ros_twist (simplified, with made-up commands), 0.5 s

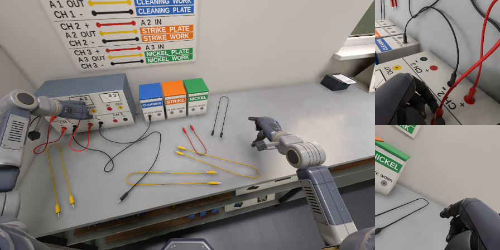R 534 -276 109, 47 15 -87, 88 0 48, 72, tips 15 -12 123, 16 105 124, 6 44 74, -10 40 66, -21 39 60. L 626 486 122, 69 36 -63, -17 92 35, 1, tips 19 -35 106, 19 -56 108, 6 -45 63, -10 -43 56, -22 -42 51. Base. Head 0 46. Camera 111 0 582, 70 0 -72, 0 -100 0

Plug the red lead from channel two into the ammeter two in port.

right_twist: {linear: {x: 0.000, y: 0.000, z: 0.000}, angular: {x: 0.00, y: 0.00, z: 0.00}}
right_gripper: {position: 0.071}
right_thumb: {thumb_x: 0.000, thumb_y: 0.000, thumb_z: 0.000}
right_index: {index_x: 0.000, index_y: 0.000, index_z: 0.000}
right_middle: {middle_x: 0.000, middle_y: 0.000, middle_z: 0.000}
right_ring: {ring_x: 0.000, ring_y: 0.000, ring_z: 0.000}
right_little: {little_x: 0.000, little_y: 0.000, little_z: 0.000}
left_twist: {linear: {x: 0.014, y: 0.003, z: -0.001}, angular: {x: 0.00, y: 0.00, z: 0.00}}
left_gripper: {position: 0.000}
left_thumb: {thumb_x: 0.000, thumb_y: 0.000, thumb_z: 0.000}
left_index: {index_x: 0.000, index_y: 0.000, index_z: 0.000}
left_middle: {middle_x: 0.000, middle_y: 0.000, middle_z: 0.000}
left_ring: {ring_x: 0.000, ring_y: 0.000, ring_z: 0.000}
left_little: {little_x: 0.000, little_y: 0.000, little_z: 0.000}
cmd_vel: {linear: {x: 0.000, y: 0.000}, angular: {z: 0.000}}
head: {pan: 0.00, tilt: 0.00}
